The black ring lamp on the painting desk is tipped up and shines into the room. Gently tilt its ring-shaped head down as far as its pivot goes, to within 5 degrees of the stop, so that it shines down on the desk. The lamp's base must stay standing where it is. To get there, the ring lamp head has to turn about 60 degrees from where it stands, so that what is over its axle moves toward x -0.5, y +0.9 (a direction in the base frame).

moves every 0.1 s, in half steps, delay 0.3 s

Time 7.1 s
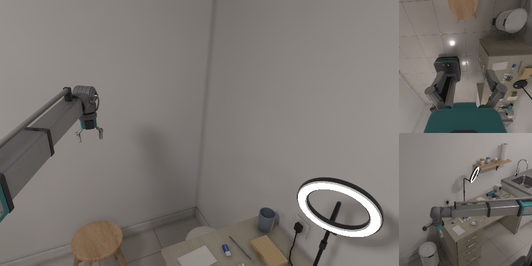C528 R400654506500600500590501543070e400605480

hold
R514500496500500496500
R535500490499500492500
R564498483498498484500
R590496476497498478500
R601494470495498474500
R603492468493498475500
R603490466493498475500
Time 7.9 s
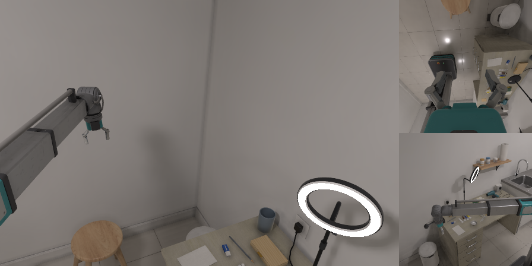C528 R413654502510599499589491544070e407605478

R603488466493498473500
R601484464493498473500
R600482462491500473500
R600480460489500475500
R600478460489500475500
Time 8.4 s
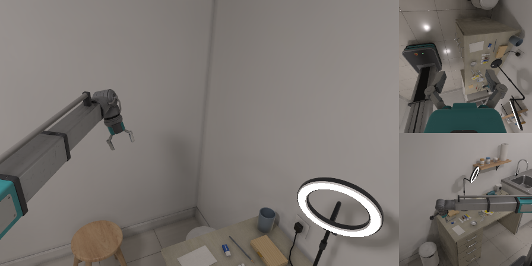C528 R438652494531595494585475546070e418605473

R598476460487500473500
R596474459487500473500
R596472457487500475500
R595470455485502476500
R593468455483502474500
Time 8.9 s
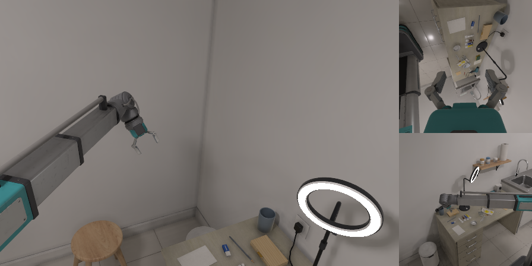C528 R465646484552584484578461550070e433605467

R591466455483502474500
R589464453483502476500
R589458451481504476500
R587456450481504476500
R587456450479504476500
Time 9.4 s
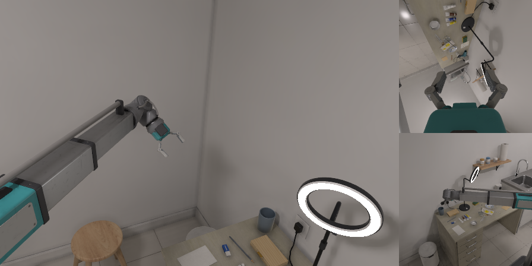C528 R492637470570565472567452556070e451605460

R585454448477506476500
R583452448477506476500
R581450448477506476500
R579448449475508477500
R579444449473510477500
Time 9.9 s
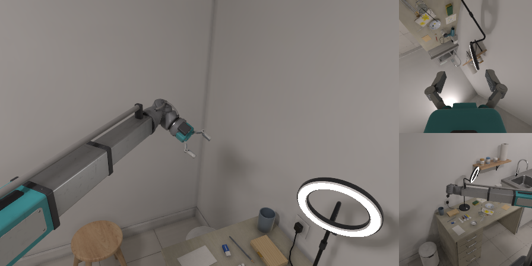C528 R514627458579545459560450562070e464605455

R577442449473510477500
R573442449473510477500
R571440450471510477500
R567440454471512477500
R563442456471512479500
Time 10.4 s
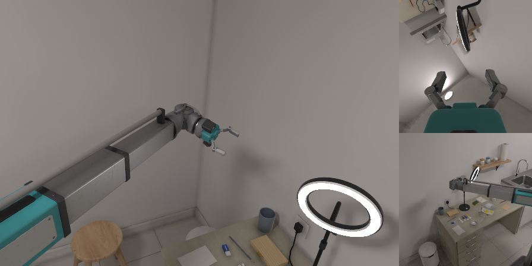C528 R537612442582513444555454569070e485605447

R560442459469514479500
R556442461469514479500
R552444464470514481500
R550444466470514481500
R543452473474514483500
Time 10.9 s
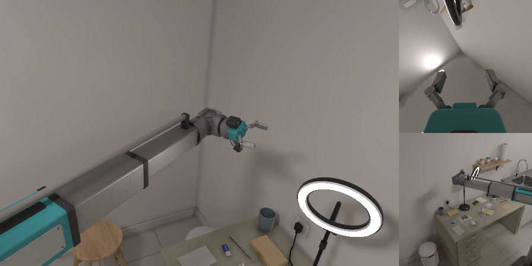C528 R553598431575485436556462574070e500605442

R532464482481510488500
R519478490487506491500
hold
hold
hold
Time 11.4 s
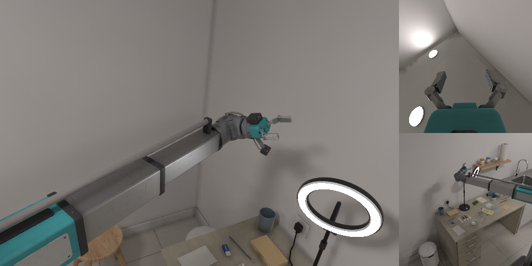C528 R564586424564461434560471575070e516605436

hold
R500506500e500506502
R500516500e500516502
R500526500e500526502
R500536500e500536502
R500546500e500542502
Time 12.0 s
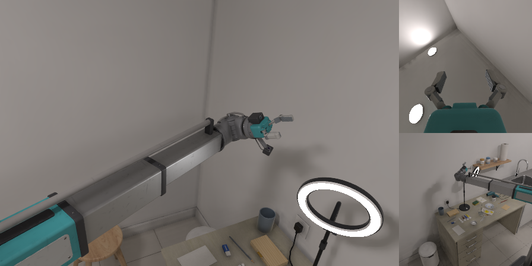C528 R564586424563460434560471575070e518606436

R500554500e498546502
R500558502e498544504
R500556500e498544502
R500552500e500544500
R500552500e500544500
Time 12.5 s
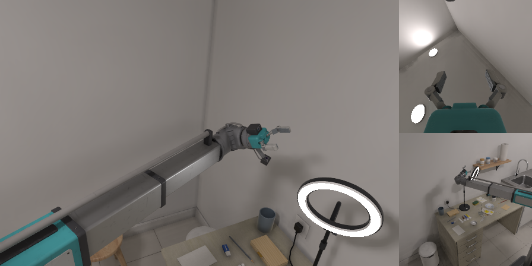C528 R564596424564460434560471575070e518616436

R500552500e500544500
R500550500e500544500
R500550500e500544500
R500552500e500544500
R500552500e500544500
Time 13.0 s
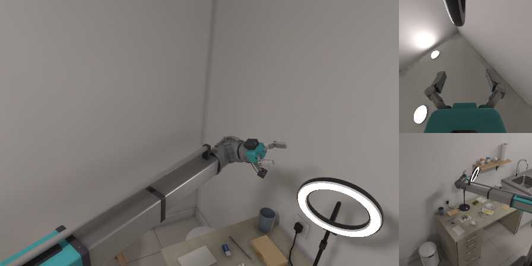C528 R564611424564461434560471575070e517631436

R500550500e500544500
R500550500e500544500
R500552500e500544500
R500552500e500544500
R500552500e500544500
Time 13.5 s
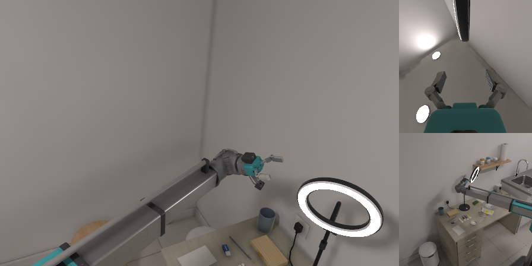C528 R564622424564461434560471575070e517641436

R500550500e500544500
R500548500e500544500
R500540500e502544498
R500532500e502536498
R500518500e500520500
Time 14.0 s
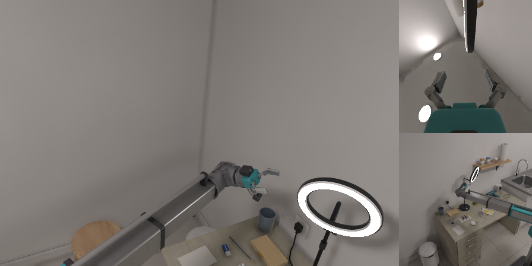C528 R564635424564461434560471575070e517656436

hold
hold
hold
hold
R515492494498498496500
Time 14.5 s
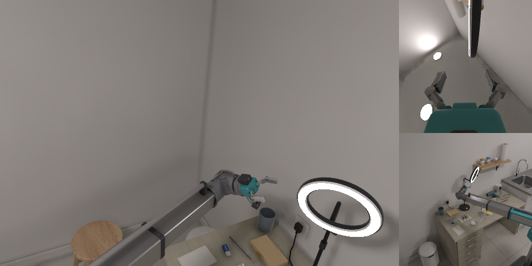C528 R564641424563459434560471575070e518661436

R535482488493496491500
R556478475491496489500
R565478468491496489490
R568484462495498491500
R566492460498498496480
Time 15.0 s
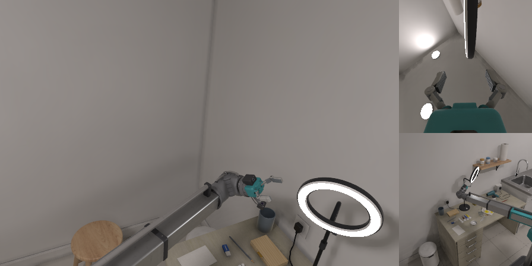C528 R569639422563455437557471577070e521661434

R550498466
R533500476500500500460
R519500488500500500461
R511500495
hold
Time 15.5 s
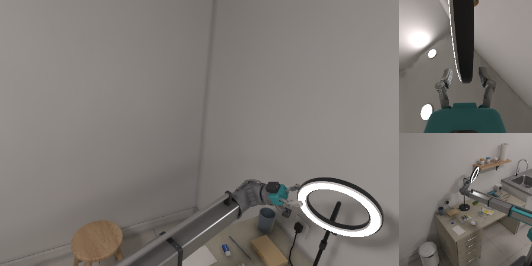C528 R585636413561449439554471579048e537661424

hold
hold
R498502496504500498500
R495502493507500495500
R491506489515500490500
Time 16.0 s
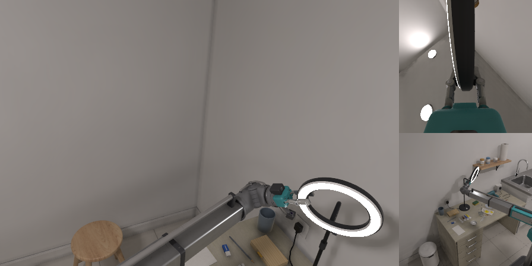C528 R587636411561449439554471579022e539661423

R488510483520500486500
R486512480526500483500
R486516480530500480500
R486518480532500480500
R484520480532502480500
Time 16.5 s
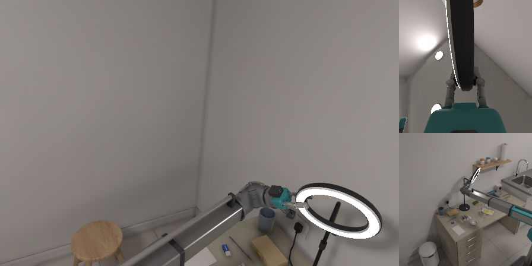C528 R585637408558452434551459575021e539661423

R486522480532502480500
R486524482532502480500
R488526481532500480500
R488528483532500480500
R488530485532500480500
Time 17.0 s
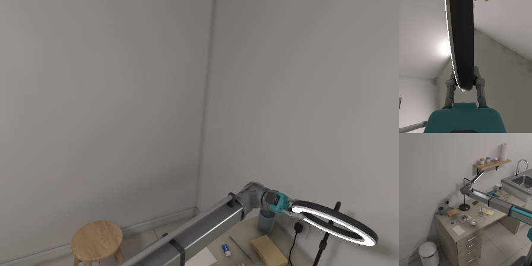C528 R582642403550461422542433561021e539661423

R488530487532500480500
R490532487532502480500
R493532489532502480500
R493530491530500482500
R495526494524500485500
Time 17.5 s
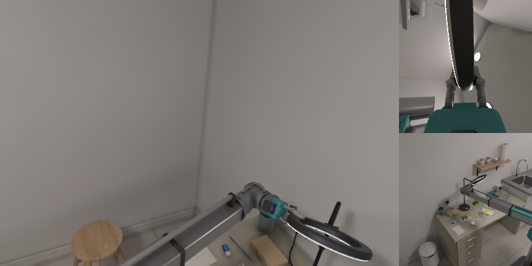C528 R579649399543476413527411537021e539661423

R496522496521500488500
R498518496517500490500
R498514498513500492500
R498512498509500495500
hold
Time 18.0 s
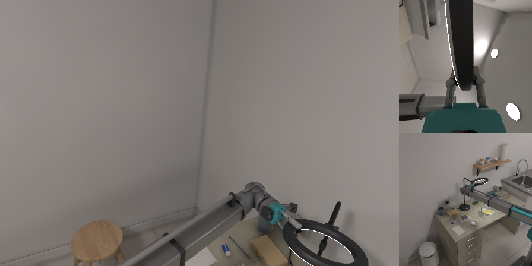C528 R578655397541488410515403519021e539661423

hold
hold
R500506500504500500511
hold
hold
hold
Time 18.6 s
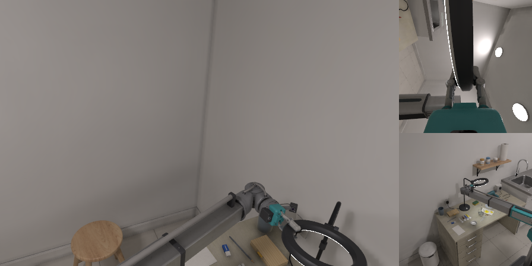C528 R577656397541490409513402517021e539661423

hold
hold
R491500507500500500538
R474500519
R452500534
R431500546
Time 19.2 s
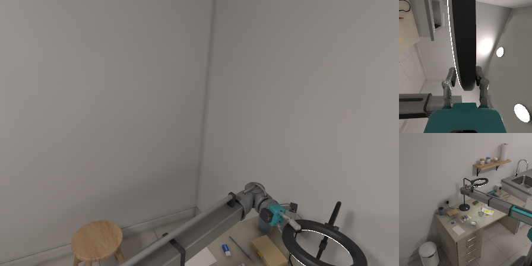C528 R577657397541491409513402515033e539661423

R423500551
R442500541
R474500519
hold
hold
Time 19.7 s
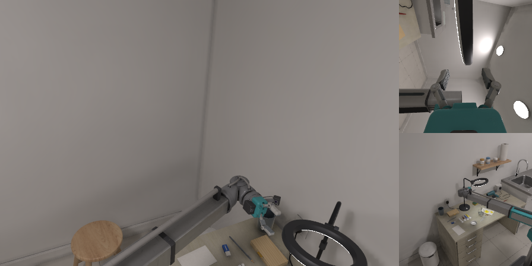C528 R562657408541492409513402515067e524661433

hold
hold
hold
hold
hold
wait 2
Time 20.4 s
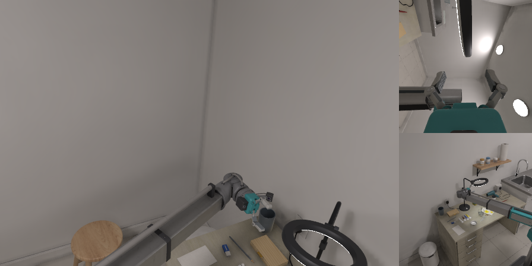C528 R560657409541492409513402515070e524661433

hold
hold
hold
hold
hold
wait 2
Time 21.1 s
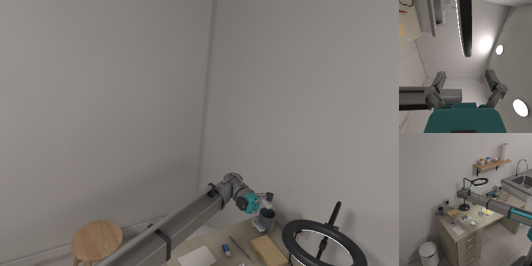C528 R560657409541492409513402515070e524661433

done
